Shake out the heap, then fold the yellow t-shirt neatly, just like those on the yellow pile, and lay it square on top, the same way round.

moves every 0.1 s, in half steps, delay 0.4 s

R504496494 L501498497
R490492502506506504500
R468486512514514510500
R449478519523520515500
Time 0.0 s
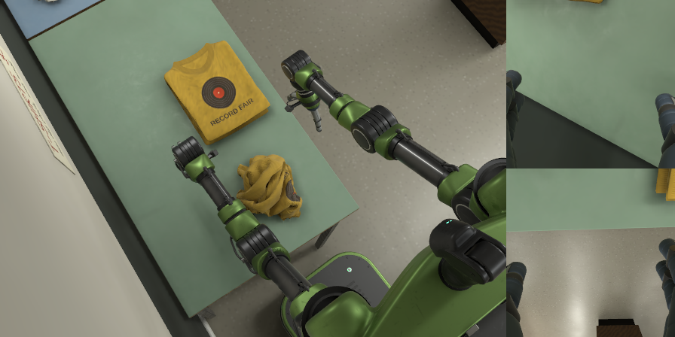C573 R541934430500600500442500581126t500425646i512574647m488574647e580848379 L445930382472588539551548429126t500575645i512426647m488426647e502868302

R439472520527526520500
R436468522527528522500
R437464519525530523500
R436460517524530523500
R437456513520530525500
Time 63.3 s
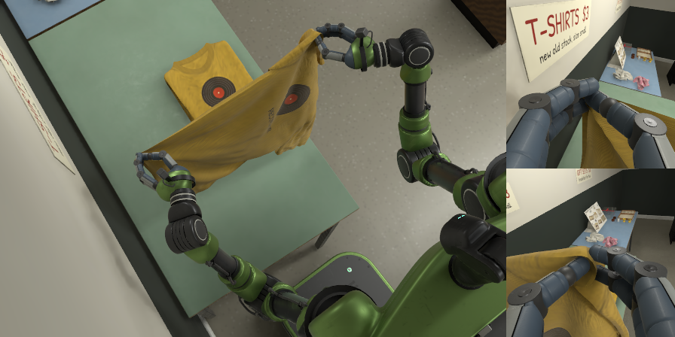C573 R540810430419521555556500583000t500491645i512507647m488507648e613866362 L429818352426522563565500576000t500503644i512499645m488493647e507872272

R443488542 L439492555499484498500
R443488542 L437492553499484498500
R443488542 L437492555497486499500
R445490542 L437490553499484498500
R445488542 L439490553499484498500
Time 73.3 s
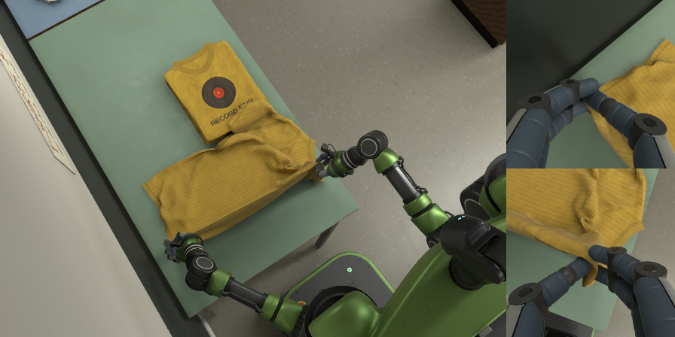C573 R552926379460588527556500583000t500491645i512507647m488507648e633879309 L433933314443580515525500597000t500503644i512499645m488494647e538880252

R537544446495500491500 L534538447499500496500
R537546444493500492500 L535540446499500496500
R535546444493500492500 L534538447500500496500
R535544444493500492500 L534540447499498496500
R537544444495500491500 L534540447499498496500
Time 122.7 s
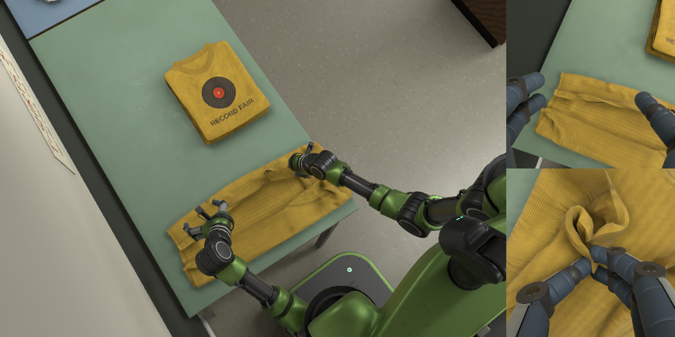C573 R538971389504599510593500462000t500495646i512506647m488506648e614879327 L460893332456579543569500572089t500554646i512448647m488448647e539881251

R491450516504492499500
R491450516504492499500
R489448521506492498500
R484448525510490498500
R483448528512490498500
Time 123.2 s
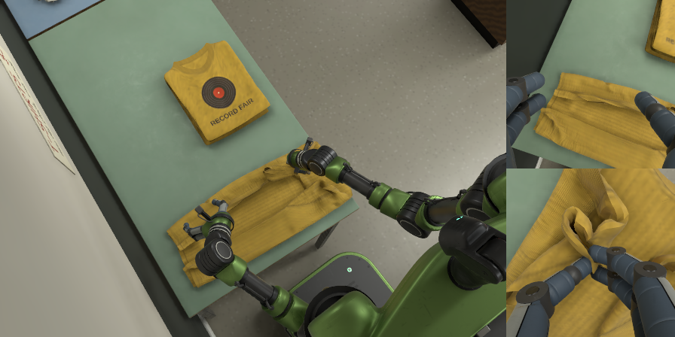C573 R537964391504599511594500466000t500495646i512506647m488506648e614879327 L460893332456579543569500572089t500554646i512448647m488448647e539881251

R481448530512490498500
R480448531511492496500
R481448530511492496500
R481450530511490496500
R483452528512490498500
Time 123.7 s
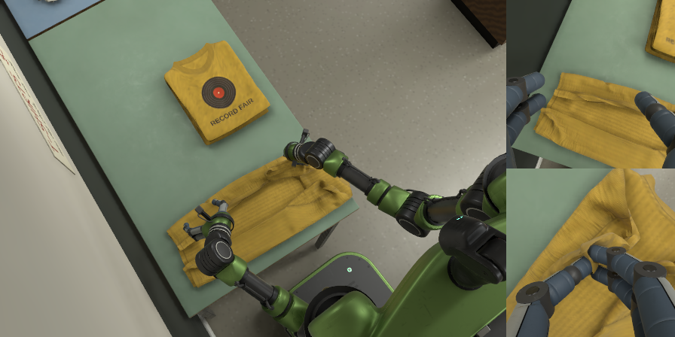C573 R534954396505598517596500472000t500495646i512506647m488506648e613879328 L460893332456579543569500572089t500554646i512448647m488448647e539881251

R486464520
hold
hold
R503496501502500499500
hold
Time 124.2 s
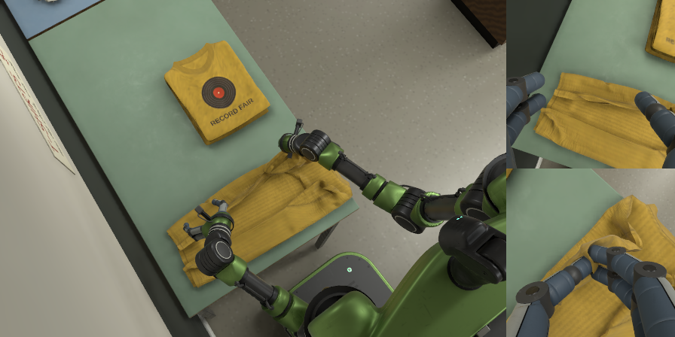C573 R529944402506597525598500478000t500495646i512506647m488506648e610878330 L460893332456579543569500572089t500554646i512448647m488448647e539881251

R502498499
hold
hold
hold
hold
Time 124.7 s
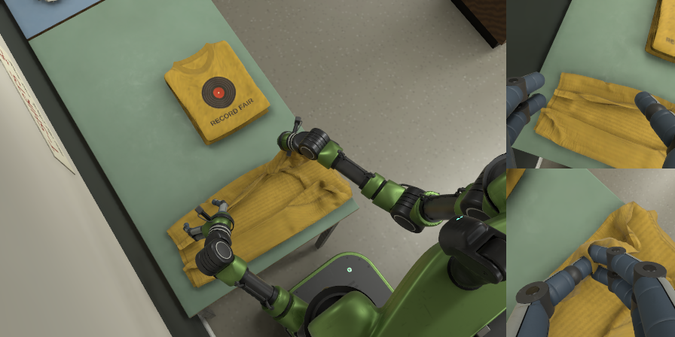C573 R529943403506596527598500479000t500495646i512506647m488506648e610878331 L460893332456579543569500572089t500554646i512448647m488448647e539881251

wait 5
R498482505502498499500
R495466510506496500500
R491452516508496499500
R491448516508496499500
R489446517508496499500
R489446517510496498500
R489446517510496498500
R488450519510496498500
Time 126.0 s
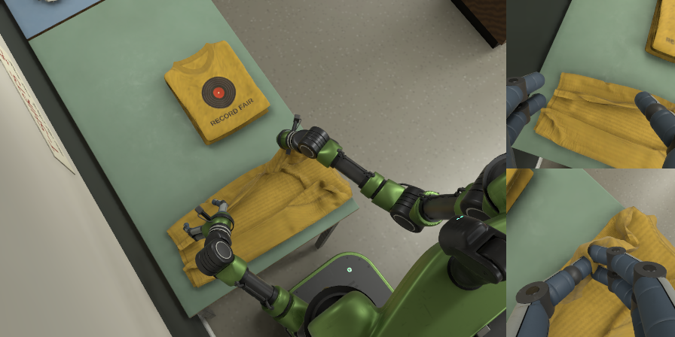C573 R528939405506595529598500480000t500495646i512506647m488506648e609878331 L460893332456579543569500572089t500554646i512448647m488448647e539881251

R484468527506494498500
R479488536504492499500
R477502541502492499500
R474508544500492500500
R474510544500492500500
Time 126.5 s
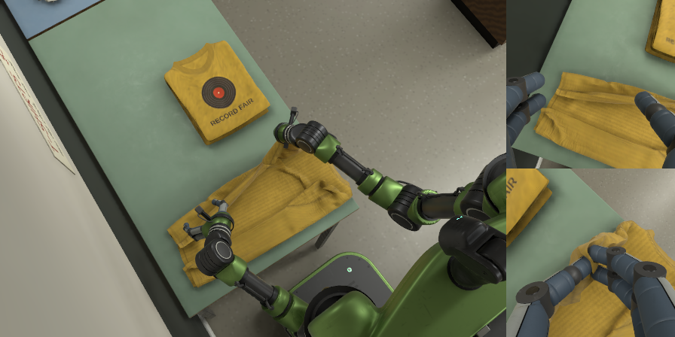C573 R525928409506593535599500483000t500495646i512506647m488506648e608877332 L460893332456579543569500572089t500554646i512448647m488448647e539881251

R474512544500492500500
R474512544501492502500
R475510541501494502500
R483506530
hold
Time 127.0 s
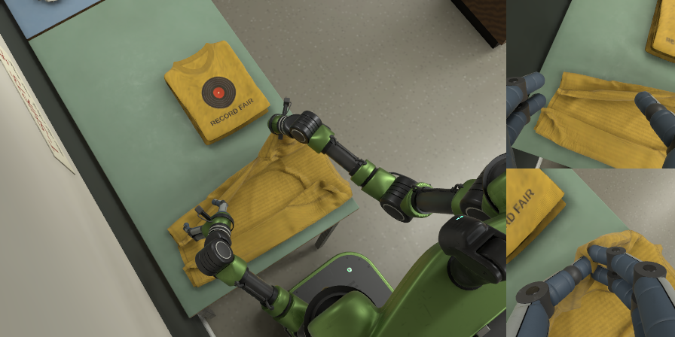C573 R520928417505593537599500488000t500495646i512506647m488506648e602874338 L460893332456579543569500572089t500554646i512448647m488448647e539881251

R500500504500498500500
R502500499
hold
R502498499
hold
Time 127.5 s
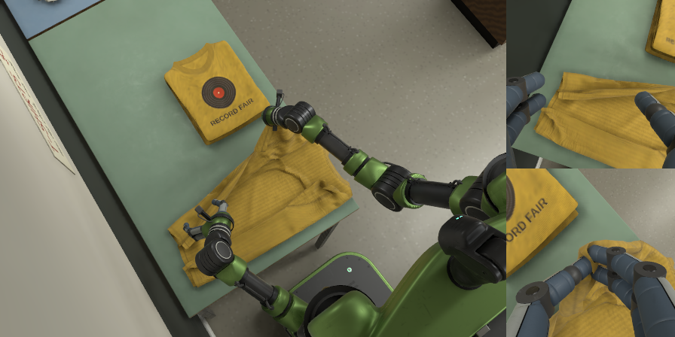C573 R516930424503593537600500492000t500495646i512506647m488506648e596870344 L460893332456579543569500572089t500554646i512448647m488448647e540881251

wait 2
R500514504
R495530508501498502500
R492544514501496502500
R491548516
R491550516500496500500
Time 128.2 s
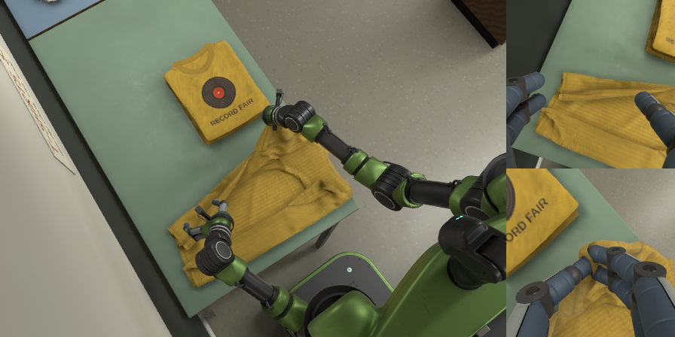C573 R516930424503593537600500493000t500495646i512506647m488506648e596870345 L460893332456579543569500572089t500554646i512448647m488448647e540881251

R493546511500496500500
R505530492500494500500
R519514470498494501500
R529502453498494501500
R535496444498494501500
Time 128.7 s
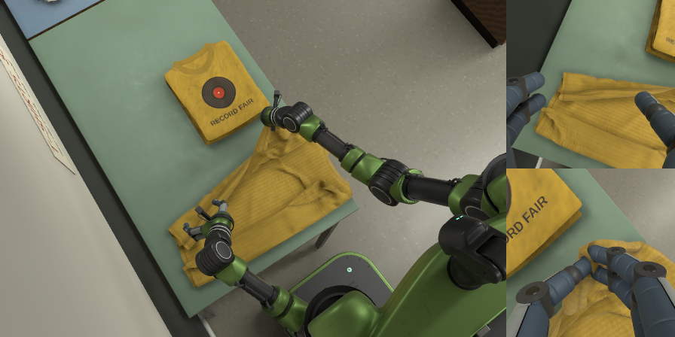C573 R513940427502593537600500495000t500495646i512506647m488506648e592867349 L460893332456579543569500572089t500554646i512448647m488448647e540881251

R537494444498494501500
R537494444497494499500
R535496444496494500500
R534498442496494500500
R535506440496494500500
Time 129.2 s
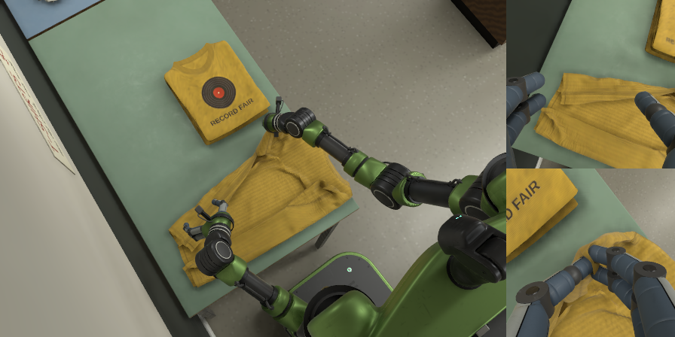C573 R517942422500593536600500498000t500495646i512506647m488506648e597871345 L460893332456579543569500572089t500554646i512448647m488448647e540881251

R539516439496494500500
R541524438494494500500
R541528438494494500500
R541530438494492500500
R540530436494492500500
